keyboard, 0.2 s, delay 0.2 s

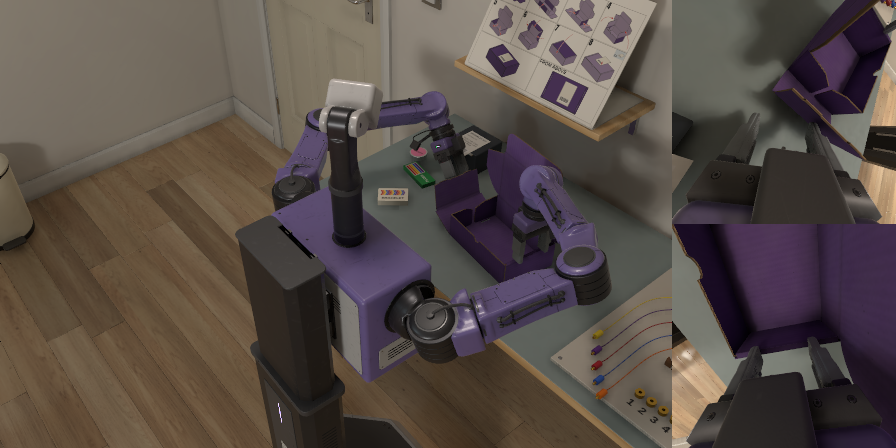R 398 1258 1318, 0 100 0, 89 0 47, 66. L 268 1280 1640, 31 77 -56, -54 -34 -77, 66. Base. Camera 2125, -4 65 75, 100 6 0

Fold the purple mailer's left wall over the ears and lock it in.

L> d7 r10 s33 k2 q13 j11
